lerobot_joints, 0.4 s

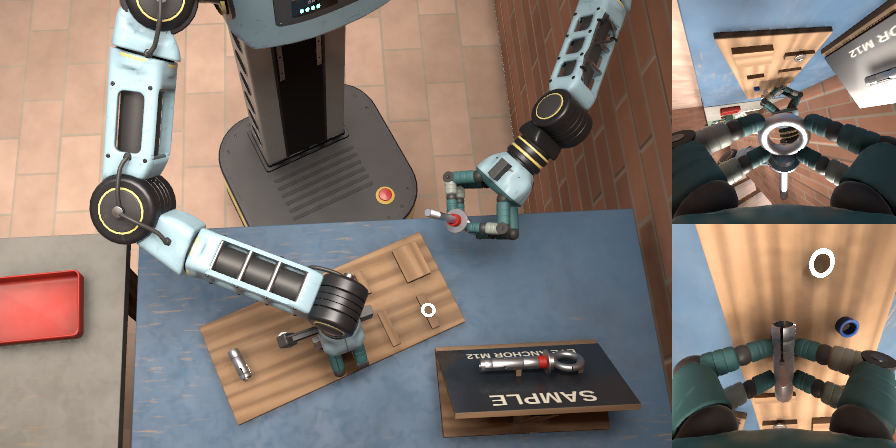R joints 51 37 -65 86 -120 87 49, 500 -191 23, 0 0 -100, -99 11 0, 14, tips 19 -15 108, 19 15 108, -19 15 108, -19 -16 108. L joints 30 53 -54 113 96 -33 -153, 451 39 133, 26 -86 -44, 96 17 24, 33, tips 19 25 110, 19 -24 110, -19 -21 110, -19 21 109. Torso joints 700. Base. Camera 708 -297 1228, -30 15 -94, 44 90 0
{"right_j1.pos": 51.0, "right_j2.pos": 36.9, "right_j3.pos": -64.7, "right_j4.pos": 86.2, "right_j5.pos": -120.2, "right_j6.pos": 87.4, "right_j7.pos": 49.2, "right_grip.pos": 13, "right_thumb_x.pos": 18.6, "right_thumb_y.pos": -15.4, "right_thumb_z.pos": 107.7, "right_index_x.pos": 18.6, "right_index_y.pos": 15.0, "right_index_z.pos": 107.6, "right_middle_x.pos": -18.6, "right_middle_y.pos": 14.7, "right_middle_z.pos": 107.8, "right_ring_x.pos": -18.6, "right_ring_y.pos": -15.6, "right_ring_z.pos": 107.7, "left_j1.pos": 29.9, "left_j2.pos": 53.2, "left_j3.pos": -53.7, "left_j4.pos": 112.8, "left_j5.pos": 96.2, "left_j6.pos": -32.8, "left_j7.pos": -153.1, "left_grip.pos": 29, "left_thumb_x.pos": 18.7, "left_thumb_y.pos": 24.7, "left_thumb_z.pos": 109.7, "left_index_x.pos": 18.6, "left_index_y.pos": -24.3, "left_index_z.pos": 110.0, "left_middle_x.pos": -18.6, "left_middle_y.pos": -21.2, "left_middle_z.pos": 109.8, "left_ring_x.pos": -18.6, "left_ring_y.pos": 20.9, "left_ring_z.pos": 108.9, "t1.pos": 700.5, "forward.pos": 0.0, "left.pos": 0.0, "turn_left.pos": 0.0}

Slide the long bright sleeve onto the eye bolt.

{"right_j1.pos": 52.3, "right_j2.pos": 37.7, "right_j3.pos": -63.9, "right_j4.pos": 88.2, "right_j5.pos": -118.9, "right_j6.pos": 89.9, "right_j7.pos": 49.9, "right_grip.pos": 0, "right_thumb_x.pos": 18.6, "right_thumb_y.pos": -12.2, "right_thumb_z.pos": 105.8, "right_index_x.pos": 18.6, "right_index_y.pos": 9.2, "right_index_z.pos": 103.7, "right_middle_x.pos": -18.6, "right_middle_y.pos": 9.3, "right_middle_z.pos": 104.2, "right_ring_x.pos": -18.6, "right_ring_y.pos": -9.4, "right_ring_z.pos": 103.6, "left_j1.pos": 29.9, "left_j2.pos": 53.2, "left_j3.pos": -53.7, "left_j4.pos": 112.9, "left_j5.pos": 96.2, "left_j6.pos": -32.8, "left_j7.pos": -153.0, "left_grip.pos": 16, "left_thumb_x.pos": 18.7, "left_thumb_y.pos": 14.3, "left_thumb_z.pos": 105.2, "left_index_x.pos": 18.6, "left_index_y.pos": -6.2, "left_index_z.pos": 98.1, "left_middle_x.pos": -17.6, "left_middle_y.pos": -8.2, "left_middle_z.pos": 102.8, "left_ring_x.pos": -17.6, "left_ring_y.pos": 5.9, "left_ring_z.pos": 96.9, "t1.pos": 700.6, "forward.pos": 0.1, "left.pos": -0.2, "turn_left.pos": 0.0}
